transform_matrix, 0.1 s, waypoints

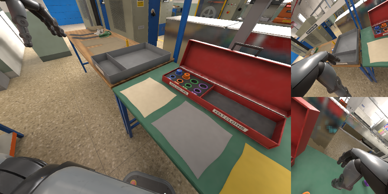R 405 -635 133, -1 1 -100, 68 -74 -2, 48, tips 16 14 124, 26 79 124, 6 79 125, -13 40 66. L 412 444 322, 0 0 -100, -100 0 0, 96, tips 17 13 122, 29 -106 123, 6 -107 125, -18 -107 121. Base. Head 14 46. Camera 128 20 417, 68 17 -72, 25 -97 0
right matrix: 0.736 0.677 -0.009 0.405 0.677 -0.736 0.012 -0.635 0.001 -0.015 -1.000 0.133; gripper: 0.048; thumb: 0.016 0.014 0.124; index: 0.026 0.079 0.124; middle: 0.006 0.079 0.125; ring: -0.013 0.040 0.066
left matrix: -0.001 -1.000 0.000 0.412 -1.000 0.001 0.000 0.444 0.000 0.000 -1.000 0.322; gripper: 0.096; thumb: 0.017 0.013 0.122; index: 0.029 -0.106 0.123; middle: 0.006 -0.107 0.125; ring: -0.018 -0.107 0.121
base: 0.000 0.000 0.000
head: 0.249 0.798

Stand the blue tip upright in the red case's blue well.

right matrix: 0.845 0.535 -0.004 0.372 0.535 -0.845 0.007 -0.726 0.000 -0.008 -1.000 0.124; index: 0.026 0.079 0.125
left matrix: 0.000 -1.000 0.000 0.412 -1.000 0.000 0.000 0.444 0.000 0.000 -1.000 0.322
head: 0.256 0.794
